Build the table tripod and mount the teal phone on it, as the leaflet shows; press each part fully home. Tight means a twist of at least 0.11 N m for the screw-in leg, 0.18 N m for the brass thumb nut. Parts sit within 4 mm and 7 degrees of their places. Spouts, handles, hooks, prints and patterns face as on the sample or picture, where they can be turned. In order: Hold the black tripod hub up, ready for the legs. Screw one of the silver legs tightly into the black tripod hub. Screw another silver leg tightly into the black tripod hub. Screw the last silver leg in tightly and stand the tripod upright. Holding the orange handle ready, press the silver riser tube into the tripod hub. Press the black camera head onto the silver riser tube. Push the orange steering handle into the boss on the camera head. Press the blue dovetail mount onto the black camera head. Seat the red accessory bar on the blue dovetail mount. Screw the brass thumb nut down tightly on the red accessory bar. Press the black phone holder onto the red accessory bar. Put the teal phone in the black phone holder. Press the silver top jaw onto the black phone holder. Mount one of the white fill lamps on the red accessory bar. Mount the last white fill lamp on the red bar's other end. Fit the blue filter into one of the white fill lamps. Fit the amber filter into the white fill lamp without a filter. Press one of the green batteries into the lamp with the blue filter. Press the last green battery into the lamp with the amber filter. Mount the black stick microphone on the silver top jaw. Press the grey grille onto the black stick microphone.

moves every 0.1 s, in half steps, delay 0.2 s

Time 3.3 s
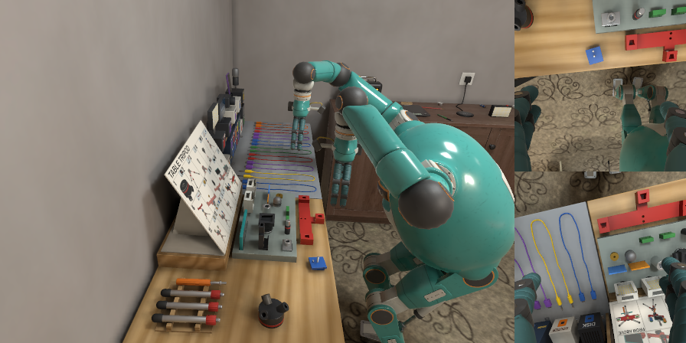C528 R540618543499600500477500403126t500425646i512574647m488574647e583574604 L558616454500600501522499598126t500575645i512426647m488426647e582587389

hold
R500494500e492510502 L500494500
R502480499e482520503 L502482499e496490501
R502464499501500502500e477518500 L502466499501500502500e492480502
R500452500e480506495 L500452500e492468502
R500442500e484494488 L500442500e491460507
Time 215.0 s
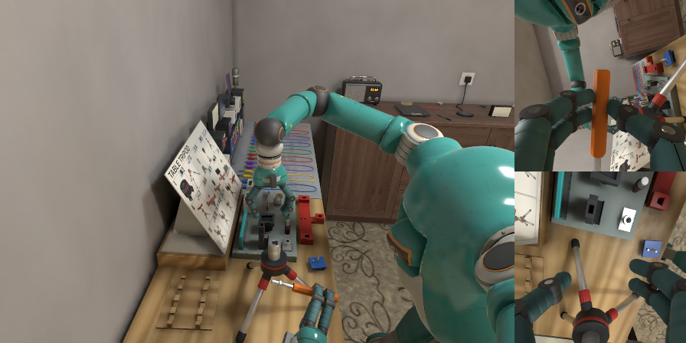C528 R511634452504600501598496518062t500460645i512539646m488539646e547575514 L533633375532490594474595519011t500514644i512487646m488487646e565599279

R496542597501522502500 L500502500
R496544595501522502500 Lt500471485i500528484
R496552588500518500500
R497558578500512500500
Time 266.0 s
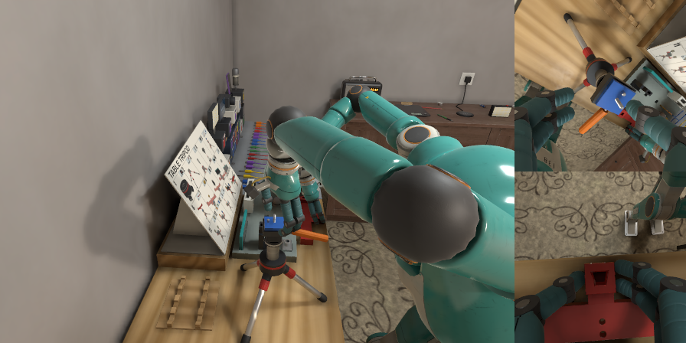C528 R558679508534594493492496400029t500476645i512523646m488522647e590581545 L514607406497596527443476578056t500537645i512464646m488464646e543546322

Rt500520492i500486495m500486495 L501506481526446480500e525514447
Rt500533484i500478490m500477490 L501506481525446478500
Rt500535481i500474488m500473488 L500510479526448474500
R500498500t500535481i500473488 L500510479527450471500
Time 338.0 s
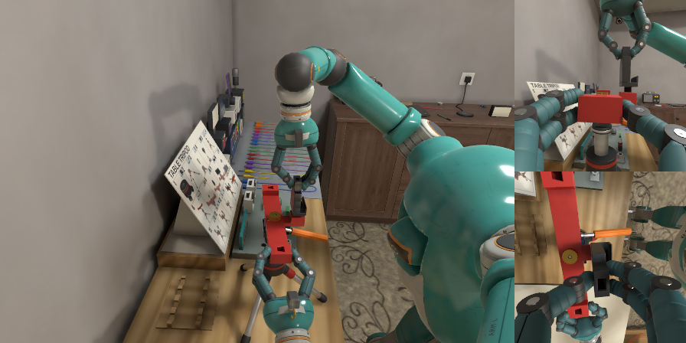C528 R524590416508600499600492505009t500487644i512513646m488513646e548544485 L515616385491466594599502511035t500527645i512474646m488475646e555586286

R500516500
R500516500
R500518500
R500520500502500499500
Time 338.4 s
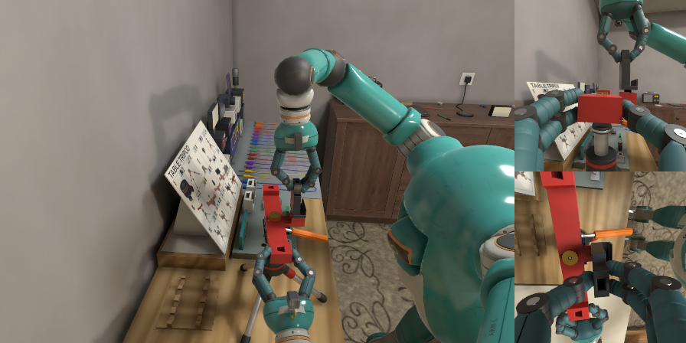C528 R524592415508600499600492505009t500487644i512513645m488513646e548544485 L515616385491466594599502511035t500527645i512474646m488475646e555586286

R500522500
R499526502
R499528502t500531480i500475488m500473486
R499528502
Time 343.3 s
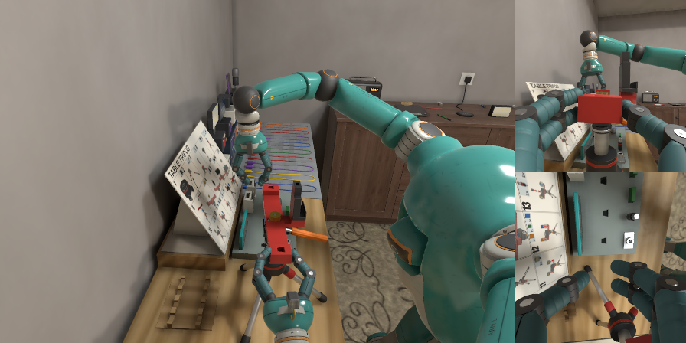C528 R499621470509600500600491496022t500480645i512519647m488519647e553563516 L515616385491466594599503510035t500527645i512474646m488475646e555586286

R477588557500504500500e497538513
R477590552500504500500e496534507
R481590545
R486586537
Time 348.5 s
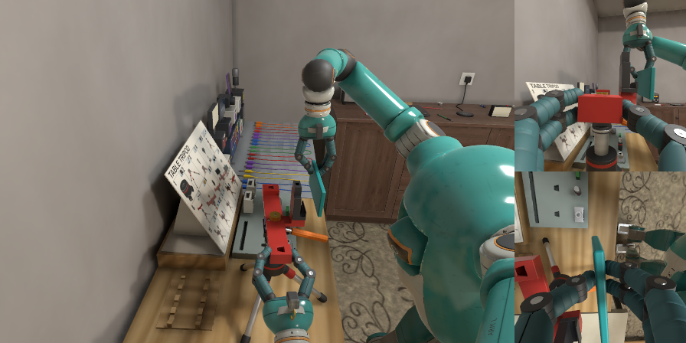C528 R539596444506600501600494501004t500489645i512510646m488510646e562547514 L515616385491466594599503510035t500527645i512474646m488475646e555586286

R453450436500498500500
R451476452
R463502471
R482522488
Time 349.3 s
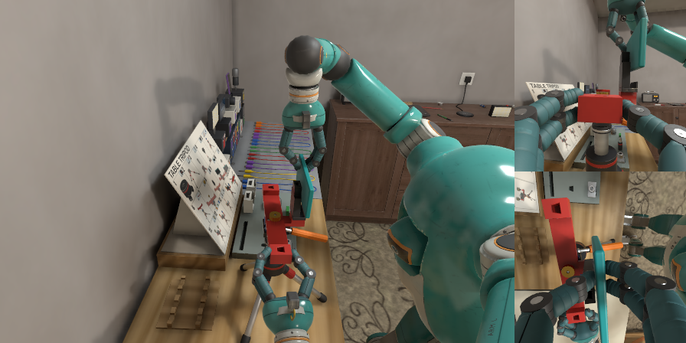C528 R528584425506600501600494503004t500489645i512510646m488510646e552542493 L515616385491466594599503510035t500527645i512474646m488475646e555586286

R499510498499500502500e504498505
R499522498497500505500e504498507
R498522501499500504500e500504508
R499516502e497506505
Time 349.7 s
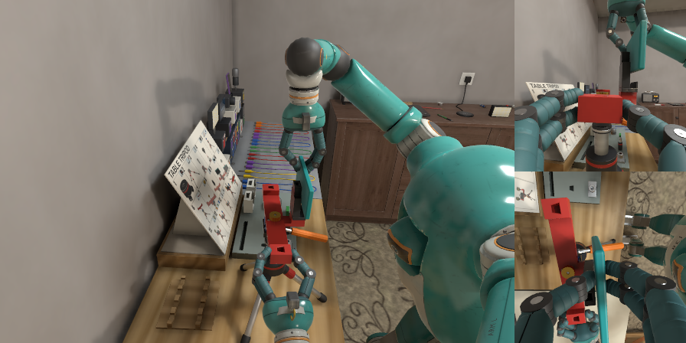C528 R528586425505600501600495503004t500489645i512510646m488510646e552542493 L515616385491466594599503510035t500527645i512474646m488475646e555586286

R500514500
R498512501
R498508501
hold
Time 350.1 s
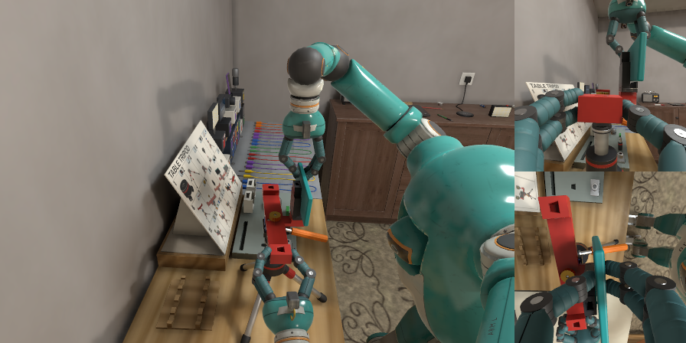C528 R528590425503600501600497503004t500489645i512510646m488510646e552543495 L515616385491466594599503510035t500527645i512474646m488475646e555586286

hold
R500498500
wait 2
R500502500
R500506500
R500510500
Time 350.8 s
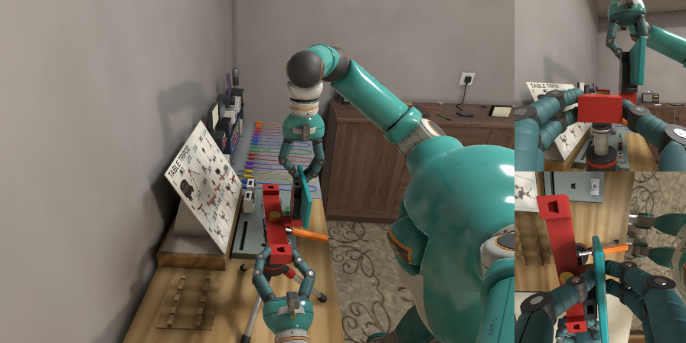C528 R528591425503600501600497503004t500489645i512510646m488510646e552543495 L515616385491466594599503510035t500527645i512474646m488475646e555586286

R500510500
R498510501
R498510501
R500510500
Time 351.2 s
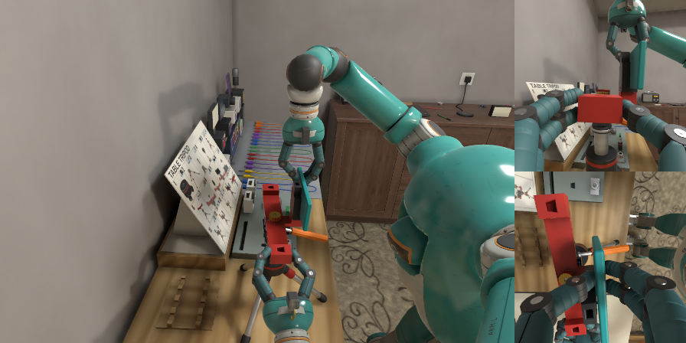C528 R528593425503600501600497503004t500489645i512510646m488510646e551544495 L515616385491466594599503510035t500527645i512474646m488475646e555586286

R500498500
hold
hold
hold
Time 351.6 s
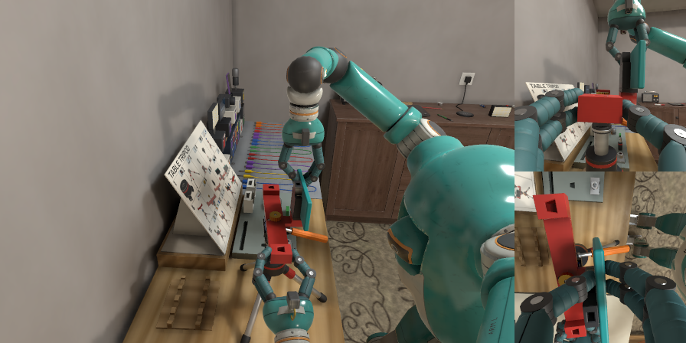C528 R528594425503600500600497503004t500489645i512510646m488510646e551544495 L515616385491466594599503510035t500527645i512474646m488475646e555586286

hold
hold
R499500498
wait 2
R500502500t500519491i500485494m500484493
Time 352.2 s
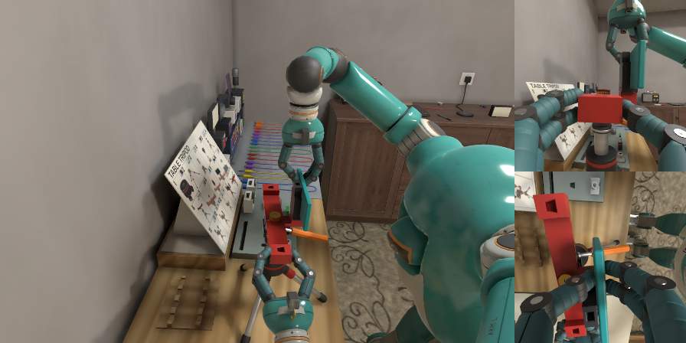C528 R528593425503600500600497503004t500489645i512510646m488510646e551544495 L515616385491466594599503510035t500527645i512474646m488475646e555586286

Rt500507497i500495498m500494498
Rt500499500i500501500m500501500
Rt500498500i500502500m500502500
Rt500497500i500503500m500503500
Rt500496500i500504500m500504500
Rt500492500i500508500m500508500
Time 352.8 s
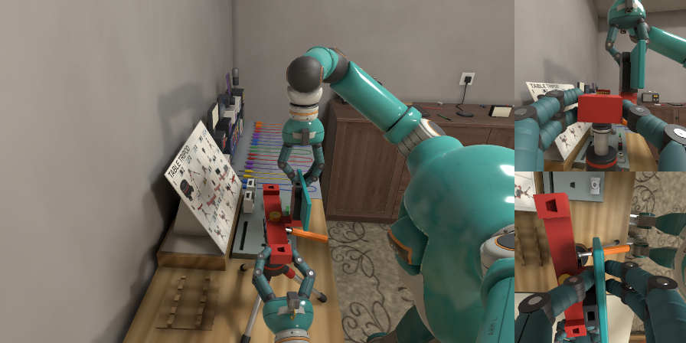C528 R528593425503600500600497503008t500486645i512512647m488512647e551544495 L515616385491466594599503510035t500527645i512474646m488475646e555586286

Rt500495500i500506500m500506500
hold
Ri500502500 Li500528489m500529488
hold
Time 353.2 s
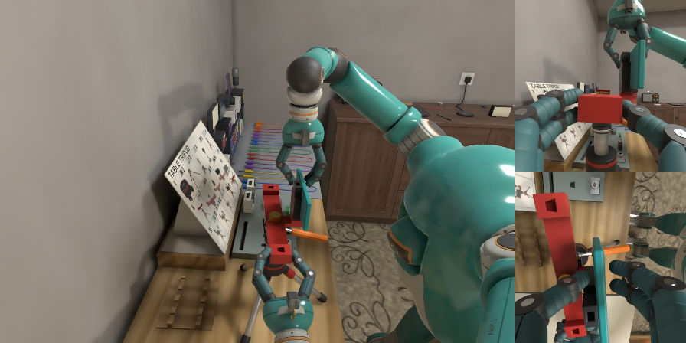C528 R528594425503600500600497503021t500480645i512518647m488518647e551544495 L515616385491466594599503510035t500527645i512474646m488475646e555586286

hold
R500480500
R501458502t500496500i500504500m500504500
R500436515t500495500m500505500
R497434534502502499500i500504500
R493470562
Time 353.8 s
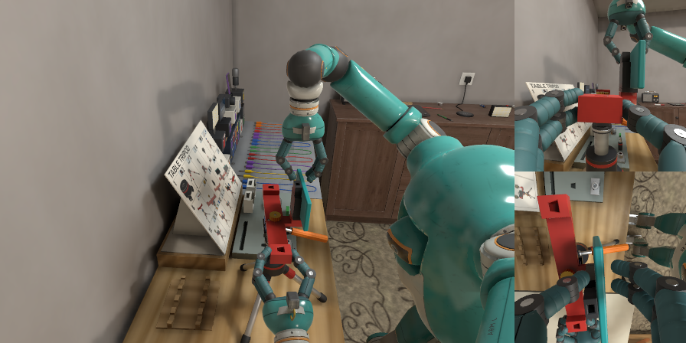C528 R528589425503600500600497503023t500479645i512520647m488520647e552543495 L515616385491466594599503510035t500527645i512474646m488475646e555586286

R488522582500502500500
R487560587500504500500
R491576577500504500500e522536569
R492584567501504498500
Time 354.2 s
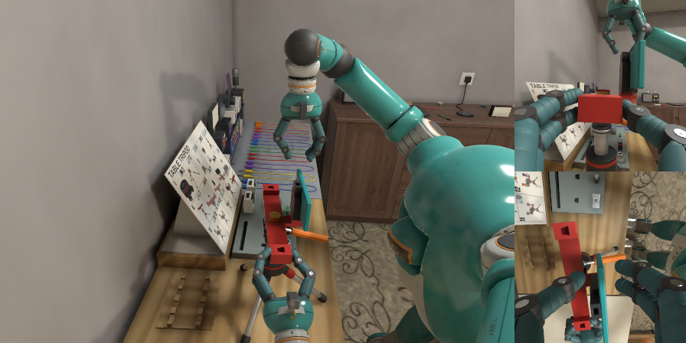C528 R526583437503600501600497502032t500475645i512524647m488524647e556543503 L515616385491466594599503510035t500527645i512474646m488475646e555586286

R494590560501504498500
R494596554500504500500
R497596547500504500500
R498600538499504498500
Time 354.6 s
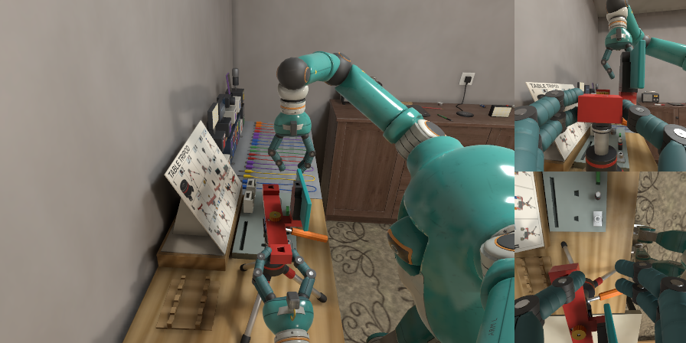C528 R524601452504600501600496499032t500475645i512524647m488524647e560552516 L515616385491466594599503510035t500527645i512474646m488475646e555586286

R499602532499504498500e508534527
R501604527500504500500
R502604522500504500500
R505608517500504500500
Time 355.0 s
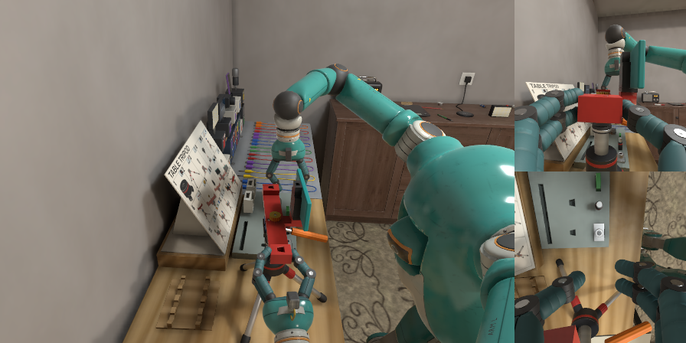C528 R524623461505600500600495496032t500475645i512524647m488524647e562561524 L515616385491466594599503510035t500527645i512474646m488475646e555586286

R503606512500504500500
R506602507
R505596505500502500500e485536498
R505582503
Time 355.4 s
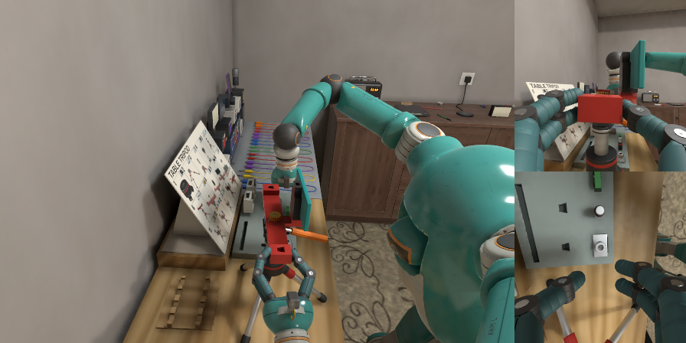C528 R524645465506600500600494493032t500475645i512524647m488524647e561570526 L515616385491466594599503510035t500527645i512474646m488475646e555586286

R502566499
R502550499
R502538499
R502532499
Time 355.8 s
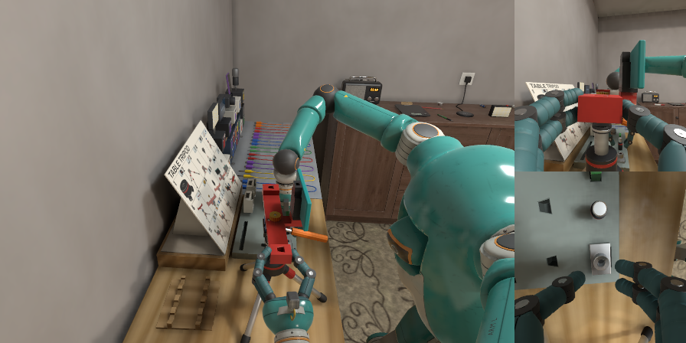C528 R525663465506600500600494492032t500475645i512524647m488524647e557578526 L515616385491466594599503510035t500527645i512474646m488475646e555586286

R502528501
R502518499
hold
R500500500
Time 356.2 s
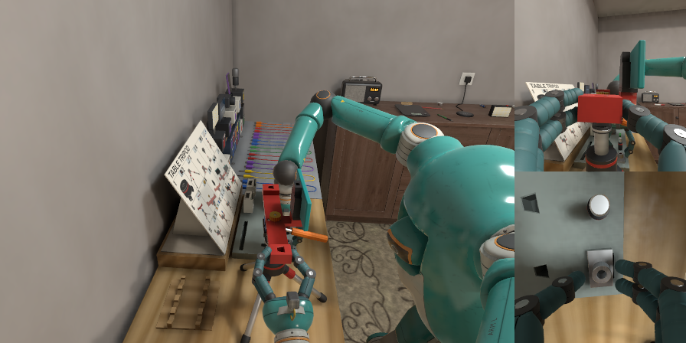C528 R526671465506600500600494492032t500475645i512524647m488524647e556582525 L515616385491466594599503510035t500527645i512474646m488475646e555586286

hold
hold
R501502502
R499502502502498499500
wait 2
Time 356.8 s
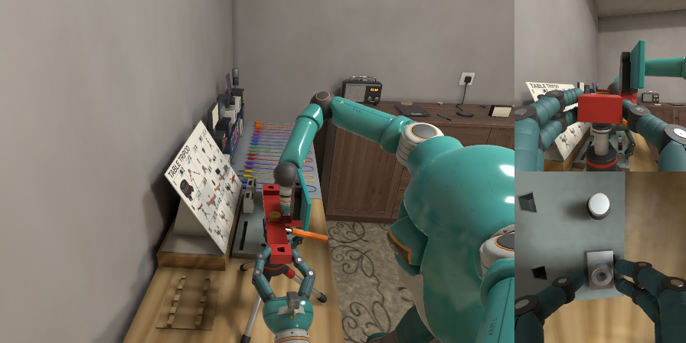C528 R526672465505600500600495492032t500475645i512524647m488524647e556582525 L515616385491466594599503510035t500527645i512474646m488475646e555586286

hold
Rt500505500i500495500m500495500
hold
Rt500505500i500495500m500495500
Rt500505500i500495500m500494500
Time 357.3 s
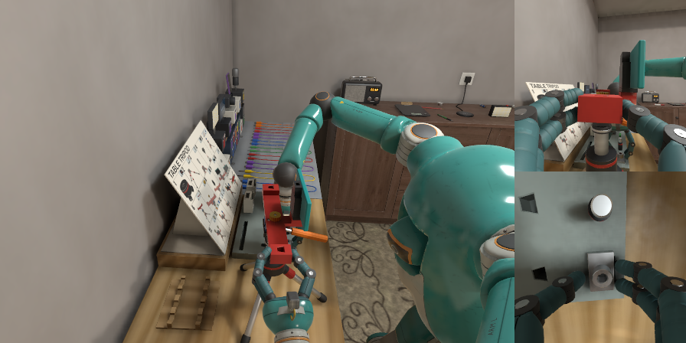C528 R526672466506600501600494493031t500476645i512523647m488523647e555582525 L515616385491466594599503510035t500527645i512474646m488475646e555586286

Rt500505500i500495500m500495500
Rt500505500i500495500m500494500
Rt500505500i500495500m500494500
Rt500501500i500499500m500499500
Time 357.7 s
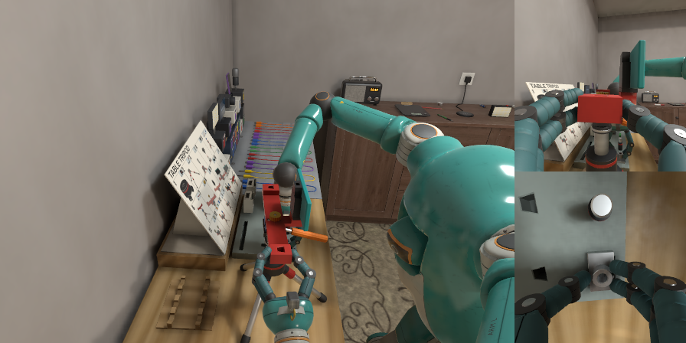C528 R526672466506600501600494493017t500482645i512517647m488517647e555582525 L515616385491466594599503510035t500527645i512474646m488475646e555586286

R500502500t500513494i500490496m500490496
Rt500526486i500480491m500480490
Rt500534478i500473486m500472485
hold
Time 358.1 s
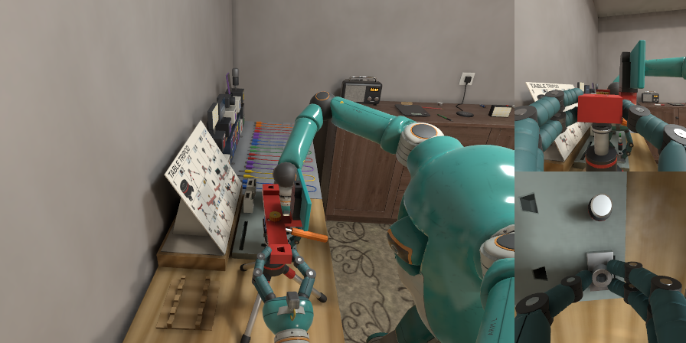C528 R526672466506600501600494493014t500484646i512515647m488515647e555582525 L515616385491466594599503510035t500527645i512474646m488475646e555586286

R500488500t500532480i500473486
R500470500t500531481
R500444500m500472486
R501420498e516454504
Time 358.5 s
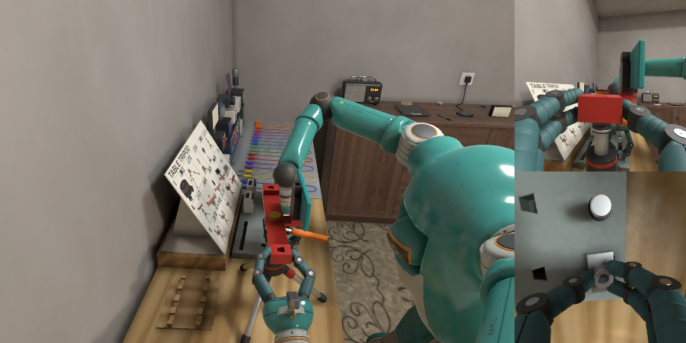C528 R526672466506600501600494493009t500487644i512514646m488514646e556582525 L515616385491466594599503510035t500527645i512474646m488475646e555586286

R505404495
R508396492500498500500
R513396488 L500500500499500498500
R516396483499496498500
